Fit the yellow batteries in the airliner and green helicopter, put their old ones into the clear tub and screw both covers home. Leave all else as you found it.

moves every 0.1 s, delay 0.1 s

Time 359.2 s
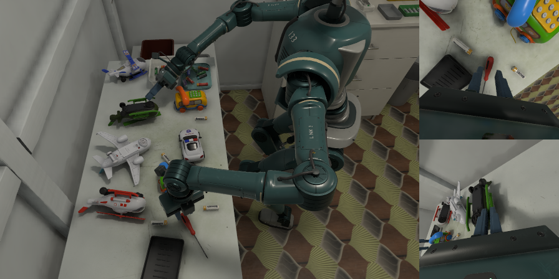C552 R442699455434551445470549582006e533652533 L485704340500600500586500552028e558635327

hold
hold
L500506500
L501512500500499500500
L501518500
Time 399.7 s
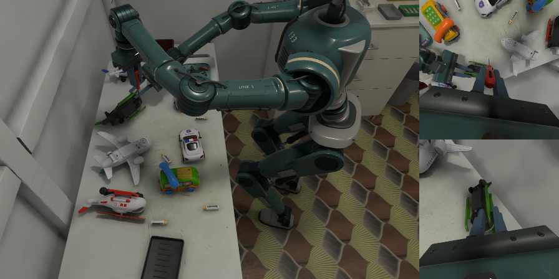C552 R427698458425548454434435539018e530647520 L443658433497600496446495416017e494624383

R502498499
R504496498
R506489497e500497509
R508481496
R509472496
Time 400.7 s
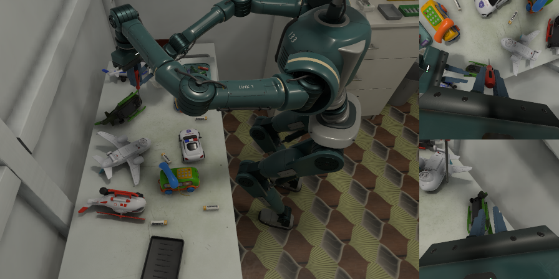C552 R433680456425548454434435539018e530638529 L443658433497600496446495416017e494624383

hold
hold
B501498499
B504493498
B507484496
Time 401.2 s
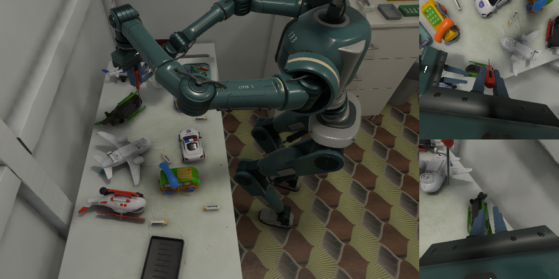C552 R433680457425548454434436539018e530638530 L443658434497600496446495416017e493624384

B511477494
B513473492
B514472492
B512474493
B510479495
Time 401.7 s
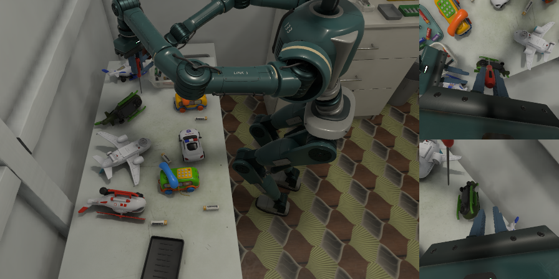C552 R432680474424548456435436541018e531638544 L441658451497600496444495417017e491624399

B506487496
B502495498
hold
hold
hold
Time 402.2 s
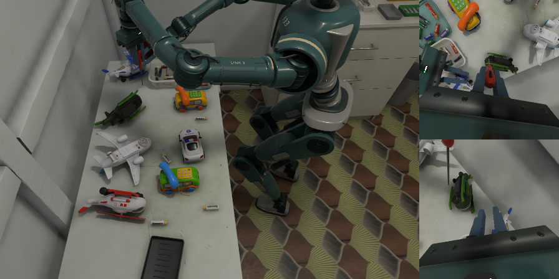C552 R432680483424548457436436541018e531638552 L440658460497600496443495418017e489624407

hold
hold
R501500501 L501500499500500500507
R506497504 L506500495500498500500
R514494509499502499500 L513501489501494500500
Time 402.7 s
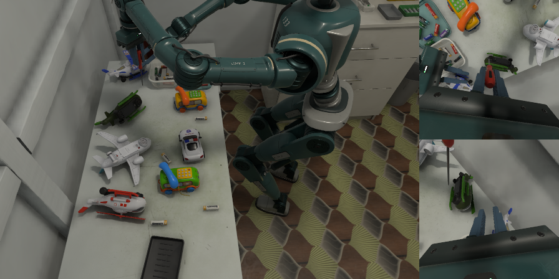C552 R432680483424548457436436541018e532637554 L441659460497600496443495418017e490624406

R525493518498505497500 L522503481502484499507
R534494527496508495500 L530507474502474499500
R538496533495512493500e521500542 L532512472502467499500
R540499537494514492500e523499540 L532518473503464498500
R541500538494515491500 L527528477503471498500
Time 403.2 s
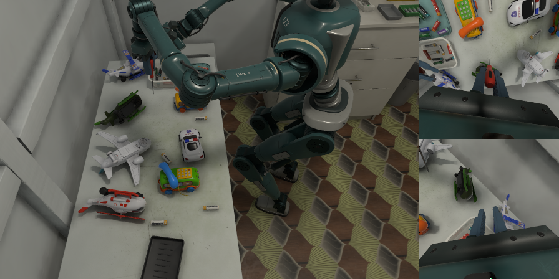C552 R448677497422552466438444555018e542638575 L455663447498600498484498401017e498629386

R542501538494515491500 L522538482501481498500
R542500538494515491500 L515545487500491499500
R542501539493515490500e530496530 L510546492
R542501538493515491500e531494527 L506537495
R542501538494516491500 L503526498
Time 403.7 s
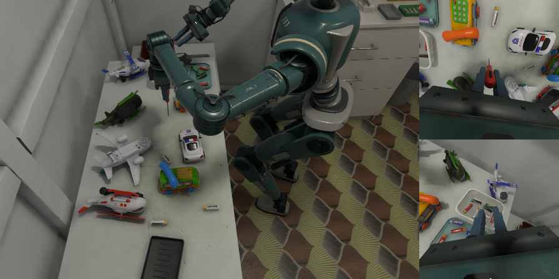C552 R471676519423562481450461577018e558637593 L464685440500600500508500400017e504637376

R543501538494516490500 L504515500
R543500538494515491500 L507508500
R543500538494515491500 L512506500
R542500538494515490500e542494518 L516507501500500499507
R542501538494515490500e545493515 L520508501
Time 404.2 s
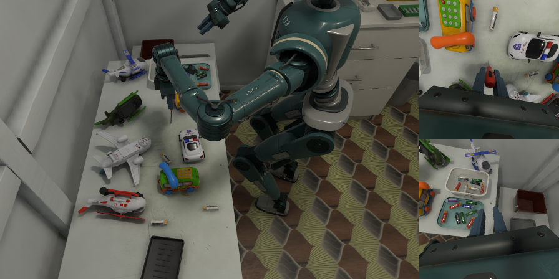C552 R495676541431572496470477593018e579635605 L469690440499600500508500400017e506638374

R543500538494516491500e548495513 L523510501e506501494
R544500537493516491500e549498509 L525510502e505499493
R544499538493515491500 L525510502
R544500538493515491500 L524515502
R543500537494515491500 L522516502
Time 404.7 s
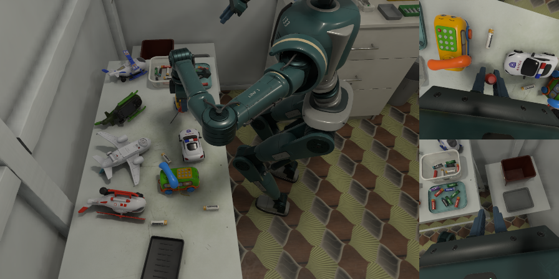C552 R516675560442582504493490599018e602634610 L480695441499600500508500400018e509639371

R542500535494514491500 L520518501
R538500532494513492500 L518520501
R529499524496510494500 L517522501
R519500516497507495500 L515522501
R509500508 L511521501
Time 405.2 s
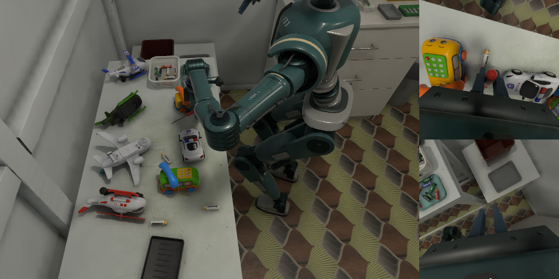C552 R538675579457590509519500598018e629636606 L492707442500600500508500400017e511642369

L508519501
L506513500
L504511499
L505511499
hold
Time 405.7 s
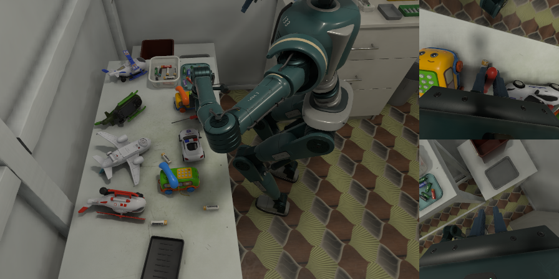C552 R539675580458591509520500598018e630636606 L494712442498600502508502400017e511644369

hold
hold
hold
hold
hold
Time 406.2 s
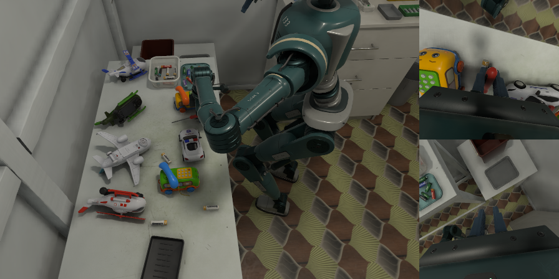C552 R539675580459591509520500598018e630636606 L494712443498600502508502400017e511644369

R498499499
hold
hold
R500500500
hold
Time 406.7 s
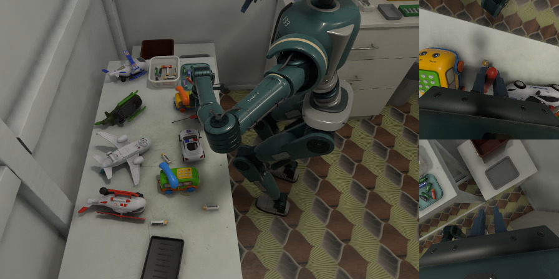C552 R539675580459591509520500598018e629636606 L494712443498600502509502400017e511644369

L505511496497500498490
hold
L505507497
L505499498
L504484500499501498500
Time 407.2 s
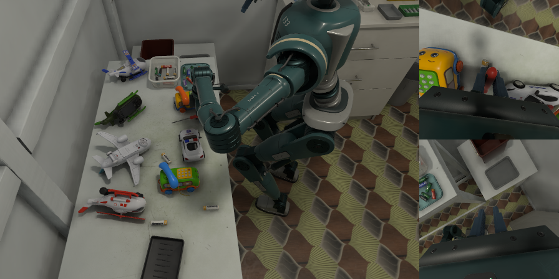C552 R539675580459591509520500598018e629636606 L495712442499600501509501400016e511644369

L499464503
L496457510
L492461521e481487519
L488471533499500499500
L484483544
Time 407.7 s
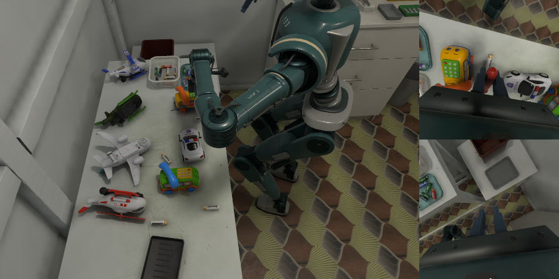C552 R539675580459591509520500598018e629636606 L493694449500600500508500400016e504638377

L482493550499500499500
L482499551
L484503546500500500500
L487506538500500500500
L490507527
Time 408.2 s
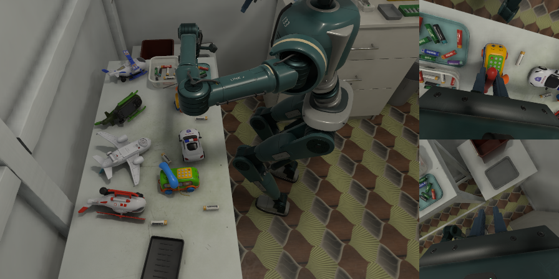C552 R539675580459591509520500598018e629636606 L484691473502600498508498400016e491638399

L493507516
L497505508
L499502503
hold
hold
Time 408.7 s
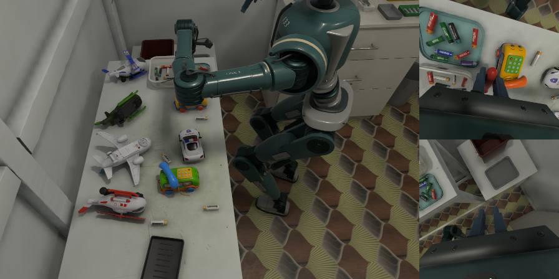C552 R539675580459591509520500598018e629636606 L481694481502600498508498400016e488640407

L498502499500500501507
L496506499501500501500
L495512499
L495516499501500501507
L497520499
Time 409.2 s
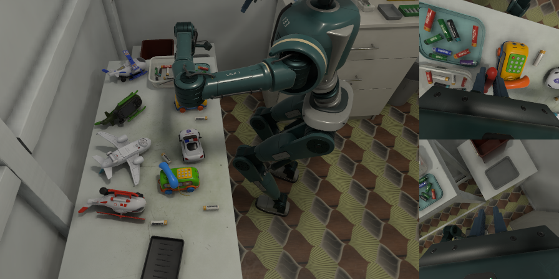C552 R539675580459591509520500598018e629636606 L479698481501600499508499400017e489642406

L499522500
L500522500
L500520500
L500515500
L500510500
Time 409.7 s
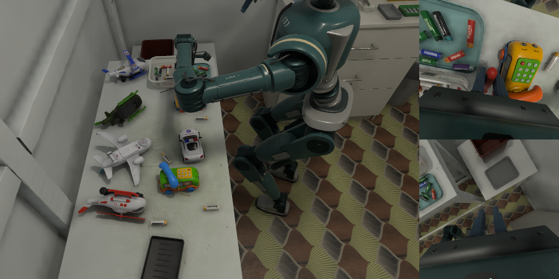C552 R539675580459591509520500598018e629636606 L479709481500600499508499400017e489647407

L500505500
hold
hold
hold
hold
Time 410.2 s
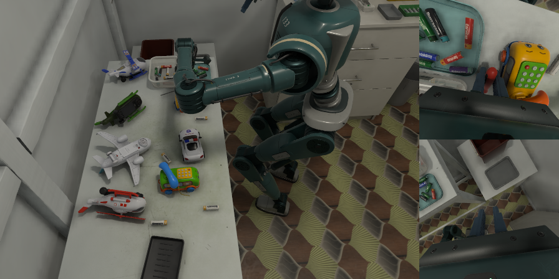C552 R539675580459591509520500598018e629636606 L479711481500600499508499400017e489647407

L500501500
L500502500
L500503500
L500504500
L500505500
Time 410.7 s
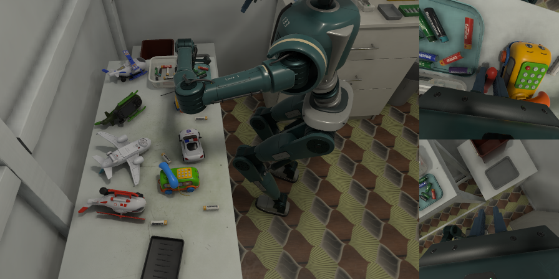C552 R539675580459591509520500598018e629636606 L479712481500600499508499400017e489648407

L501505500501500500500
L500505500
L500505500
L500505500
L500504500
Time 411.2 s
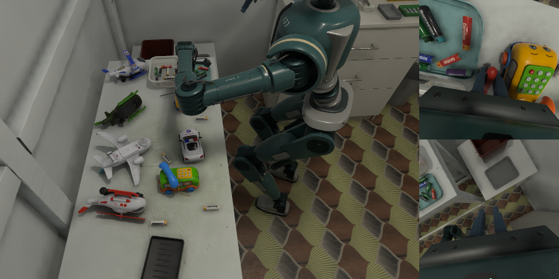C552 R539675580459591509520500598018e629636606 L479714481500600500508500400017e489649407

L500503500
hold
L500500500
hold
hold
